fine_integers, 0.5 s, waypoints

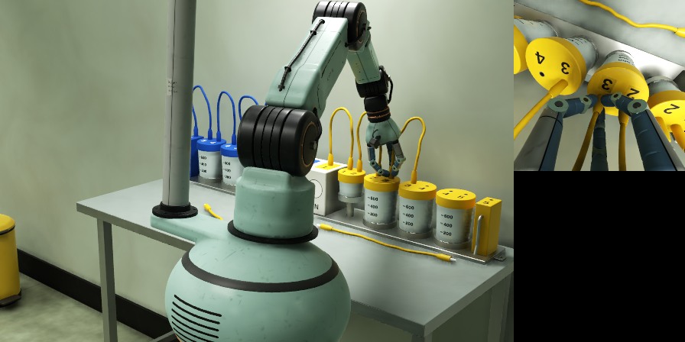R 646 159 160, 21 -16 -97, 21 97 -12, 8, tips 0 -11 144, 9 6 144, -12 7 144. Base. Camera -970 -802 676, 72 64 -27, 67 -75 0
64633,15865,16000,2857,28970,-2049,759,0,-1108,14416,863,596,14435,-1198,690,14438,0,0,0

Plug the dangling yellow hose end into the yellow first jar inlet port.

64730,15736,14150,2869,29061,-2079,4246,-100,2168,11842,-2940,-1719,10150,2791,-1653,10251,-5,7,-1
